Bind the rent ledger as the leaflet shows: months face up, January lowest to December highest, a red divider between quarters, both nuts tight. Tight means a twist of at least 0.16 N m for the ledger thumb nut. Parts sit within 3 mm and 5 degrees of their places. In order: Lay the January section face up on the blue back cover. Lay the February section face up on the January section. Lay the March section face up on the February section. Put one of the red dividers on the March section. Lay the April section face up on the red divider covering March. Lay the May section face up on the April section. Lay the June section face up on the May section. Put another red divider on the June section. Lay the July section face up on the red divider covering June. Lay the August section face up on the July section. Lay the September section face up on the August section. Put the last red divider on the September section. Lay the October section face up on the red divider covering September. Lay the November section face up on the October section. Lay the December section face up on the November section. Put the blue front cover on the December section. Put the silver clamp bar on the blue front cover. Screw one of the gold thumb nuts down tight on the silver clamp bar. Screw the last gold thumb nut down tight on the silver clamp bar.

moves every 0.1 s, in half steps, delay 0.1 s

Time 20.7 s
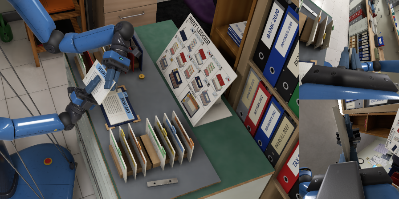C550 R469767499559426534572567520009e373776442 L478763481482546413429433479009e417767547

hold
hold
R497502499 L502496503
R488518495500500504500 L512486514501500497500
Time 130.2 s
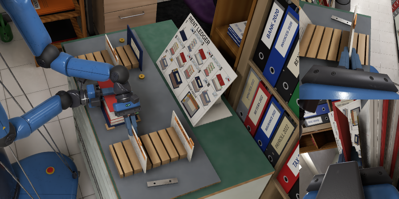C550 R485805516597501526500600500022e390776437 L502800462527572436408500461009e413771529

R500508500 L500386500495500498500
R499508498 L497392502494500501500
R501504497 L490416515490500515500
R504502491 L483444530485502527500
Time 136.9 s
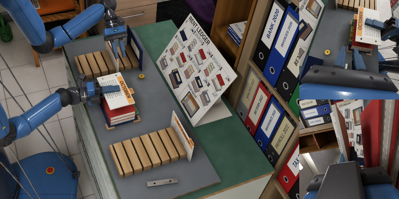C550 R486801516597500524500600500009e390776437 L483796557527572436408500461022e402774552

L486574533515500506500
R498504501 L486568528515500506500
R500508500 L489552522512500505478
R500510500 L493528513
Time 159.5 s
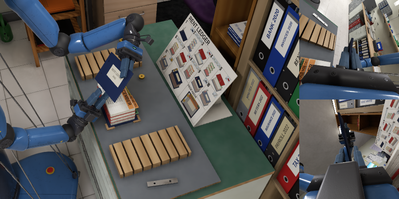C550 R472783500558427537571567520028e392776436 L492762495490539409428434480009e423767543

R544440530499500498500
R535452522
R520472512500500500500
hold
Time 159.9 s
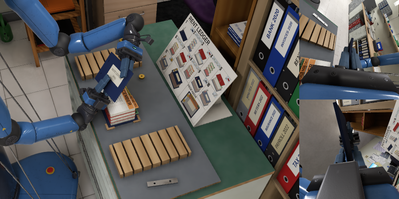C550 R481771506556426537572566521028e394776438 L492762495490539408428434480009e423767543

hold
R497500499500500500472
hold
R500500500
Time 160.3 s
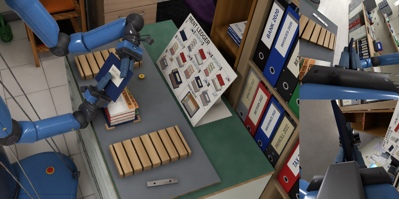C550 R481771506556426537572566521028e394776438 L492762495490539408427434480009e423767543

hold
hold
hold
hold
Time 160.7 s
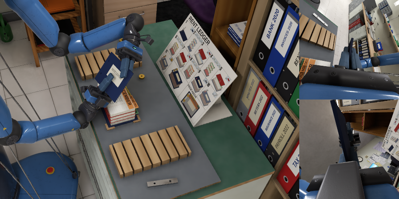C550 R481771506556426537572566520009e394776438 L492762495490539409428434480009e423767543

hold
L500500500500500500513
hold
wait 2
R497502499 L501496502
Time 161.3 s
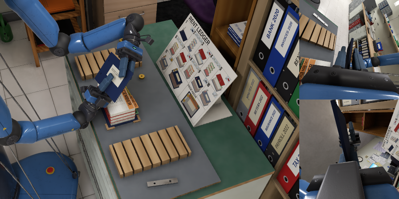C550 R481771506556426537572566521009e394776438 L492762495490539409428434480022e423767543

R486518492500502504500 L509486520502498499500
R479534487499502510500 L517482543505496502500
R487538493497504520500 L517502566514488504500
R501532502496508530500 L511530585522478506500
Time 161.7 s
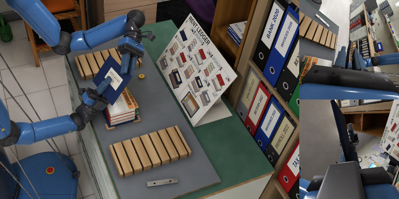C550 R478776504561430537569570519009e391776436 L495760501492542410429434476022e426766546

R508526507494510533500 L508546592526474506500
R508528507493510536500 L505550591528474505500
R507528505493508536500 L504550589528474505500
R507528505494508535500 L504552589527474508500
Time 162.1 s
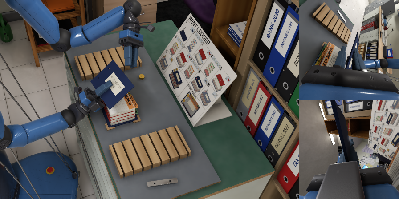C550 R480783505580450534549586511009e386776430 L496770521507559419439439450022e421768551

R507528505494510535500 L507550590527474508500
R506528506494510535500 L507550590529474507500
R506530506494508538500 L504550594529474507500
R507530508494508535500 L503550595529472507500
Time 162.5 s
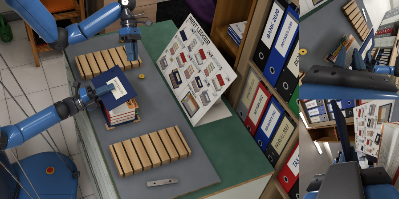C550 R481789507592475530525597505009e384776427 L498781541517574435454448428022e418769554

R504536516495508532500 L503550592529472507500
R502542524496508530500 L503548592529474507500
R502542533496504518500 L504548594529474507500
R503536535498502508500 L504550594528474505500
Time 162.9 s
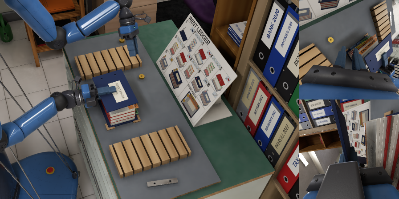C550 R482799512597499525501600501009e387776431 L499793565525588460476465409022e416769556

R501520522 L503548595528474505500
L503546595529474507500
L503546595529474507500
L502546593529474507500
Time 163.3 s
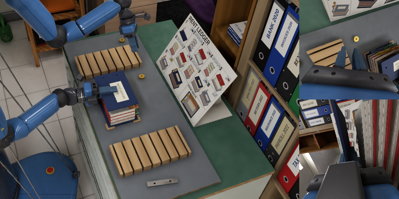C550 R483801515597500524500600500009e388776434 L499803583526595480493482402022e416769558

L500544594529472507500
L501542591528474505500
L502536577525478504500
L501526559518484504500
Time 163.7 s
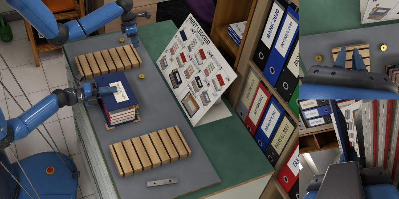C550 R482801515597500524500600500009e388776434 L499813605522597507514504401022e418767560

L501514531510492501500
L500504509
hold
L501498497502500499500
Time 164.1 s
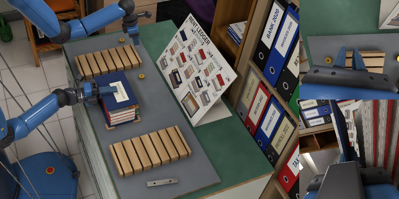C550 R483801515597500524500600500009e388776434 L499815609521597512518508402022e418767561

hold
hold
R502500499
R502500499500498500500
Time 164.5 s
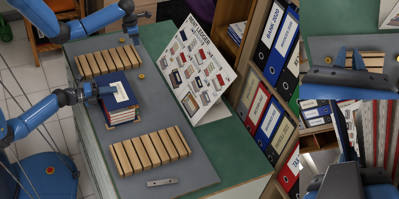C550 R483801515597500524500600500009e388776434 L499815609521597513518509402022e418767561

R501500497
R501502497
R499506498
R500508500
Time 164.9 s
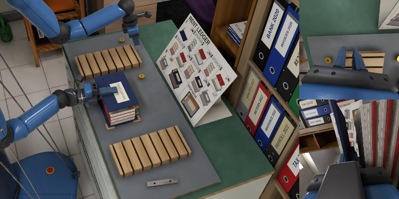C550 R483802514597500525500600500009e388776434 L499815609521597513518509402022e418767561

R500508500
R500508500
hold
hold
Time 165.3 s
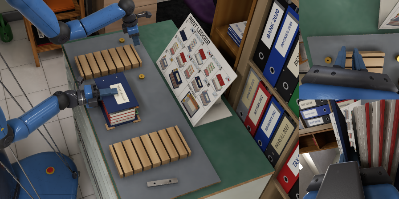C550 R483804514597500525500600500009e389776434 L499815609521597513518509402022e418767561

hold
R500500500500500500510
R500500500500500500507
hold
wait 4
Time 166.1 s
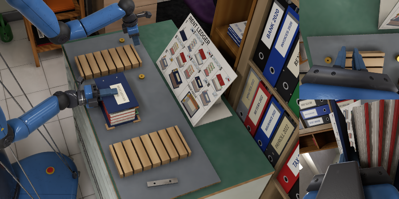C550 R483804514597500525500600500009e389776434 L499815609521597513518509402022e418767561

hold
hold
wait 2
R500498500
R500496500
